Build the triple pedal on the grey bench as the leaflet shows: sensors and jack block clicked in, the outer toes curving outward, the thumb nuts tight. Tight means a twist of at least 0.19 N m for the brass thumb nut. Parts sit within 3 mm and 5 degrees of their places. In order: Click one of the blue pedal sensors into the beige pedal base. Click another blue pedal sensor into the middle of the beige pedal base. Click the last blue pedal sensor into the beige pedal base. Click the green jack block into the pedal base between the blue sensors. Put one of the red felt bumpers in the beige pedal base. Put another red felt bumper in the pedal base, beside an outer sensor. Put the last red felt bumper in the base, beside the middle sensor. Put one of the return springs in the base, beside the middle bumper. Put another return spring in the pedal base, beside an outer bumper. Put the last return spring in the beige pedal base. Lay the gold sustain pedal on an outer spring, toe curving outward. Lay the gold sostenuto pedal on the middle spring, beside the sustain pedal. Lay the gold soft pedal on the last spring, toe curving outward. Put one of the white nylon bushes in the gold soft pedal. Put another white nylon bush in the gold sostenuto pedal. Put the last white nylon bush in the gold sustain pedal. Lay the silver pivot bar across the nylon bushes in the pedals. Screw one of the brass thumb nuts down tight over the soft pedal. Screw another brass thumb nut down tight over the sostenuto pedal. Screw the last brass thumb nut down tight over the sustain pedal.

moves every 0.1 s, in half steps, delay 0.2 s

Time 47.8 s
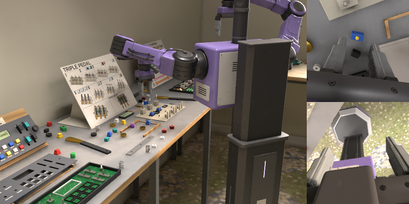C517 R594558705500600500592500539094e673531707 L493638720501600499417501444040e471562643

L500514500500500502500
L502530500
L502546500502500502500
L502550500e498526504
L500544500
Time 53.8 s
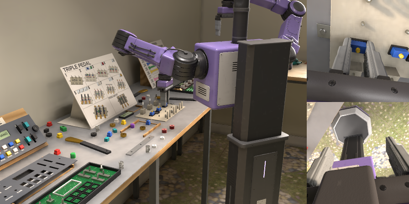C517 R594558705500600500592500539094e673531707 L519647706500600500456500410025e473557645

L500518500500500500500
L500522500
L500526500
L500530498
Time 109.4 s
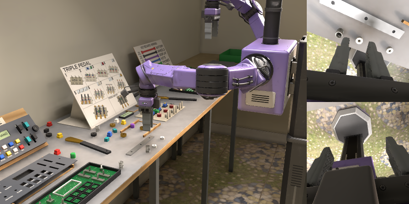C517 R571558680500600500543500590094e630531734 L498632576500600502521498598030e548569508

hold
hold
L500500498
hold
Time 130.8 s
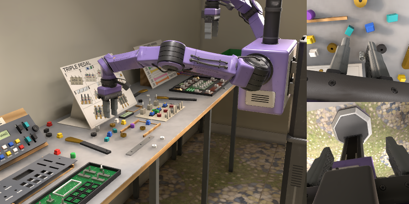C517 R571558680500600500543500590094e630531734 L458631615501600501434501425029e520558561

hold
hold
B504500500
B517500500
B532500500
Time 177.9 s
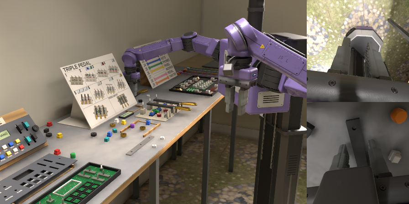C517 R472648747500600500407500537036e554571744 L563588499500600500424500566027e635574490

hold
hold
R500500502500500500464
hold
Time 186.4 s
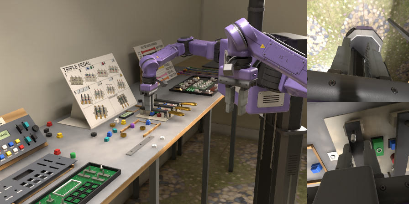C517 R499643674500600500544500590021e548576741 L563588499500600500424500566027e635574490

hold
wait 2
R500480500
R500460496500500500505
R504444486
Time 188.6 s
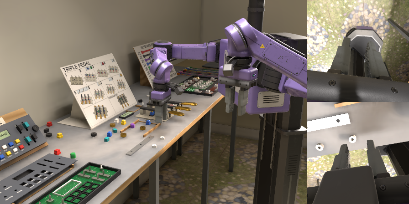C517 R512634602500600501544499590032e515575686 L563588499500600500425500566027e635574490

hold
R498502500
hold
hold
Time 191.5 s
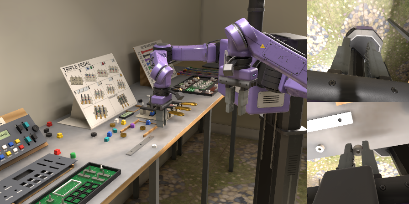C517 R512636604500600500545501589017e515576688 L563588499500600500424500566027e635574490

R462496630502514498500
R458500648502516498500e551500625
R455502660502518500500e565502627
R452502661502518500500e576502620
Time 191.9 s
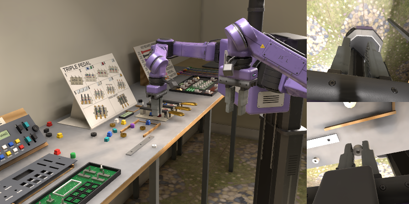C517 R506631625500600500551501586017e522573712 L563588499500600501424500566027e635574490

R452502661502518500500e583502611
R455500658502518500500
R458502648502514500500
R462504628502512500500
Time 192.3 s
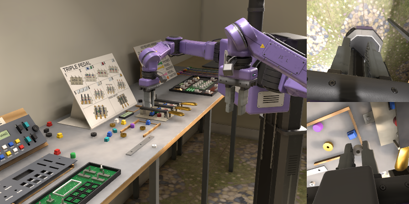C517 R498631651499600499559501581017e533573728 L563588500500600500424500566027e635574490

R473510591
R483514556502504498500
R491512525
R497506510
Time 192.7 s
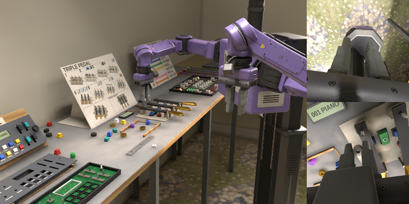C517 R492631675499600499565501576017e546573739 L563588500500600500425500566027e635574490

hold
hold
hold
hold
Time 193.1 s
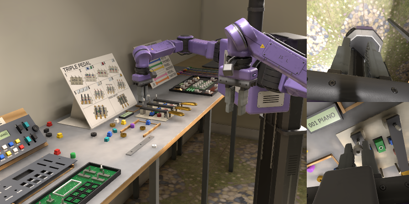C517 R491633678500600500565500576017e547573740 L563588499500600500424500566027e635574490

R500502500
R500504500
R500508500
R500510500
R500512500
R500512500
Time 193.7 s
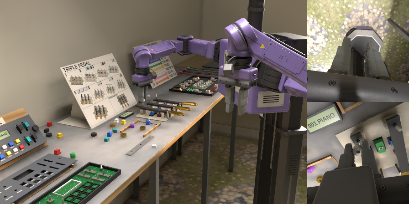C517 R491634678500600500565500576017e547574740 L563588499500600500424500566027e635574490

R500512500
R500512500
R500512500
R500510500
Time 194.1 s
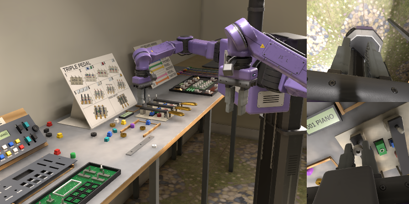C517 R491636678500600500565500576017e547574740 L563588499500600500424500566027e635574490

hold
hold
hold
hold
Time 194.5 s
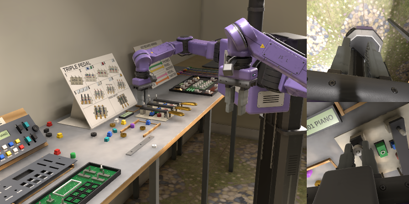C517 R491638678500600500565500576017e547574740 L563588499500600500424500566027e635574490

R500502502498502502500
R500504502
R500508500
R500508500
R500510500
R500514500
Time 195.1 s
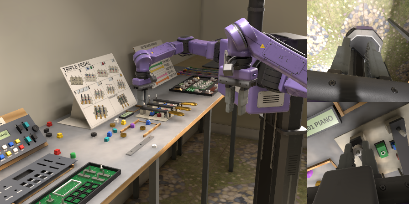C517 R491638678499600499566501575017e547575740 L563588499500600500424500566027e635574490

R500512500
R500510500
R500510500
R500510500
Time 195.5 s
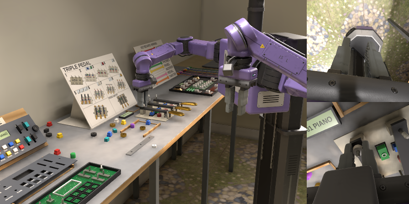C517 R491640678499600499566501575017e547575740 L563588499500600500424500566027e635574490

hold
hold
R502504500500500498510
R502504500500500498506
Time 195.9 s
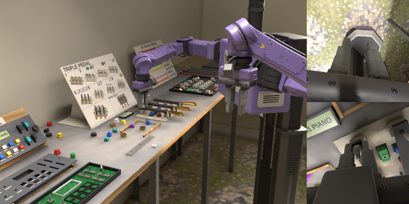C517 R491641678499600499566501575017e547575740 L563588499500600500424500566027e635574490

hold
hold
hold
hold
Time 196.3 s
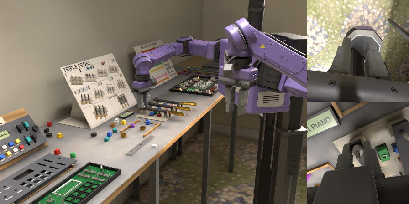C517 R491642678500600500566500575022e547575740 L563588499500600500424500566027e635574490

R500482500
R500462496500500500509
R503446478
R507448455
R512462419
R513478391e438496448
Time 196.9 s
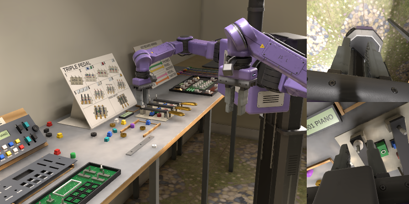C517 R491635676500600499566501575031e545573739 L563588500500600500424500566027e635574490

R516492367e422502426
R519498355e420506414
R522498350e421506402
R522498348
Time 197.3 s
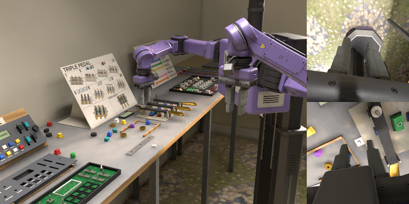C517 R494631656500600500566500575031e532573727 L563588499500600500424500565027e635574490

R520498347
R520500347
R520500347
R520500347
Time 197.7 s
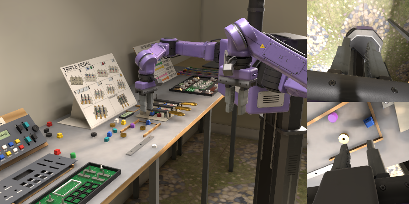C517 R497631631500600500566500575031e522573711 L563588499500600500425500566027e635574490

R520500347e479512358
R520502349
R518510363
R516516385
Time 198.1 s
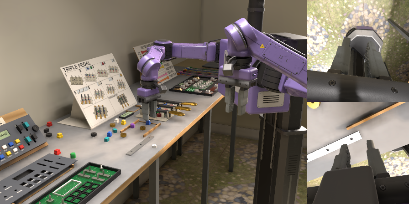C517 R500631604500600500566499575031e515573686 L563588499500600500424500566027e635574490

R509528423
R505532458
R498526486498502502500
R496512498
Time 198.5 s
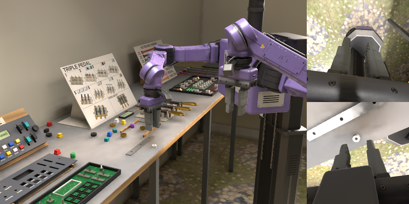C517 R504634581500600500566499575031e517576663 L563588499500600500425500566027e635574490

hold
R500500500
hold
R500502500
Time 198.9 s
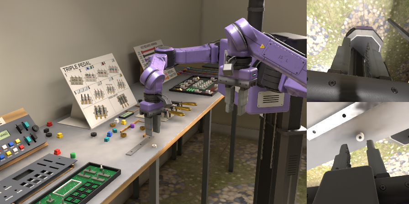C517 R503637580500600500567500575031e517577663 L563588499500600500425500566027e635574490

R504518500
R508538501500498500500
R508556501
R504562502
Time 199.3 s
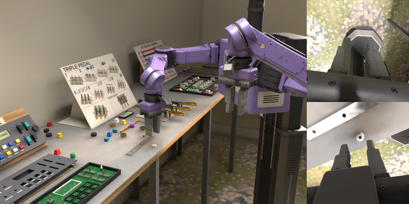C517 R503637580500600500567501575031e517578663 L563588499500600500424500566027e635574490

R502556502
R502542502
R502522500
hold
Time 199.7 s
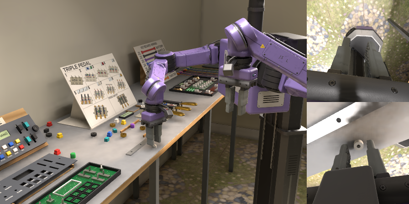C517 R504648580500600500566500575031e517583663 L563588499500600500424500566027e635574490

hold
hold
R500500500500500500480
hold
hold
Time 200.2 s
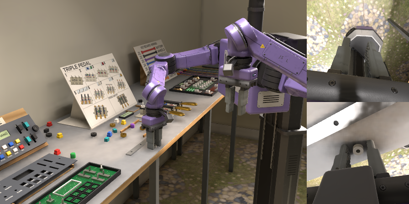C517 R505651580500600500566500575031e518585662 L563588499500600500424500566027e635574490

hold
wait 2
R500474502
R500448504
R498420514
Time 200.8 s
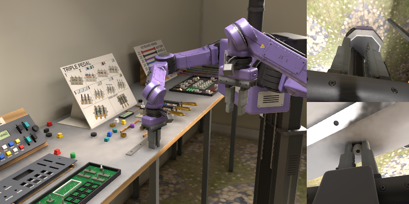C517 R505651580500600500566500575016e517584663 L563588499500600500424500566027e635574490

R499410526e490456529
R496420550
R495440572502502500500
R494468604502506498500
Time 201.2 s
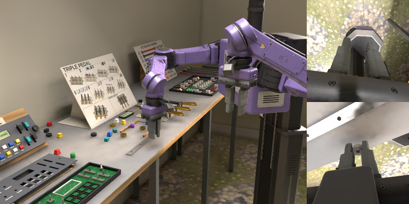C517 R505637583499600499566501575016e516577668 L563588499500600500424500566027e635574490

R492486630502508498500
R492498652500510498500
R490500664500510498500e526502656
R490502668502512498500e540504654
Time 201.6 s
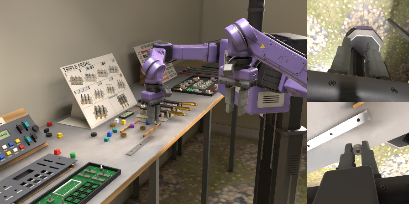C517 R504631598499600499568501573016e515574682 L563588499500600501424500566027e635574490

R492502670502512498500e556502650
R492502668502514498500e573498644
R492502668502514498500e585496633
R490502668502514498500e598498625
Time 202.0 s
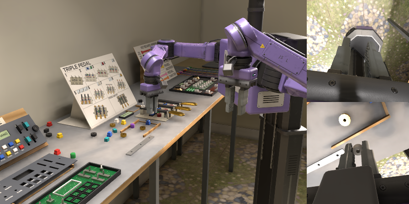C517 R502631632499600499573501568016e525574717 L563588499500600501425500566027e635574490

R490500670502512500500
R490502670502512500500
R492502666502512500500
R494504654502510498500
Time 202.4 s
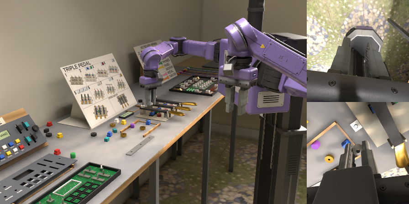C517 R500631662499600499579501562016e545574738 L563588499500600500424500566027e635574490

R494504634502508498500
R494510598
R495514560
R497512528
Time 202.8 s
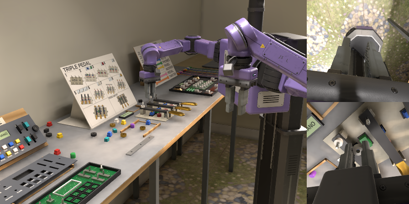C517 R499631687499600499582501557016e559574747 L563588500500600500424500566027e635574490

hold
hold
hold
hold
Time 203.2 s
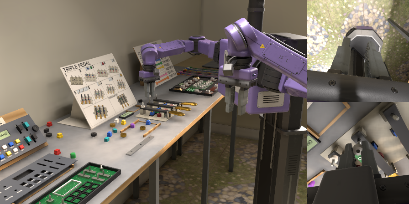C517 R499633694500600500582500557016e564575748 L563588499500600500424500566027e635574490

R502502500500502500500
R504504500
R504508500
R502510500
R500510500
R500510500
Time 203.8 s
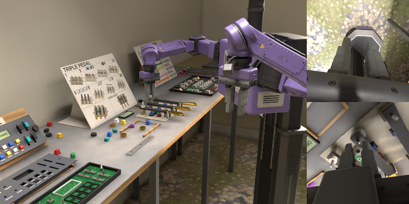C517 R499634694500600500583500556016e564575748 L563588499500600500424500566027e635574490

R500510500
R500512500
R500512500
R500510500
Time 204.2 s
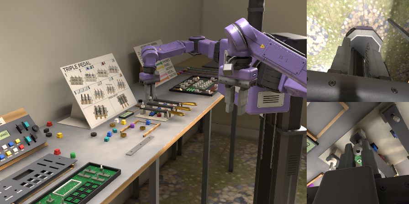C517 R499636694500600500583500556016e564575748 L563588499500600500424500566027e635574490

R500506500
hold
hold
hold
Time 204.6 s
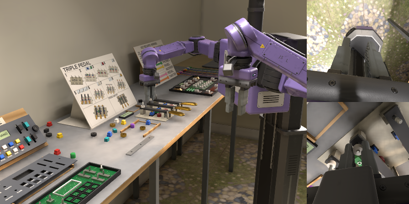C517 R499638694500600500583500556016e564576748 L563588499500600500424500566027e635574490

hold
R500502500502500500500
R500506500
R500508500
R500510502
R500510502
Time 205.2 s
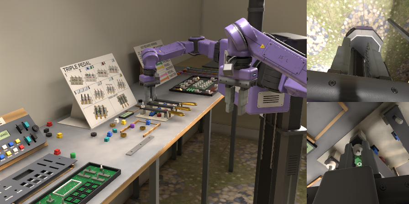C517 R499638694500600501583500556016e563576748 L563588499500600500424500566027e635574490

R500510500
R500510500
R500510500
R500510500
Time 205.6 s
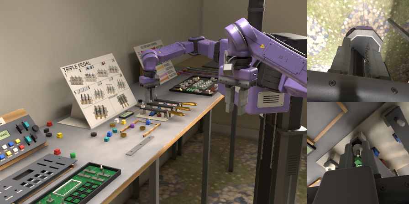C517 R499640694500600501583500556016e563576748 L563588499500600500424500566027e635574490

R500508500
hold
hold
hold
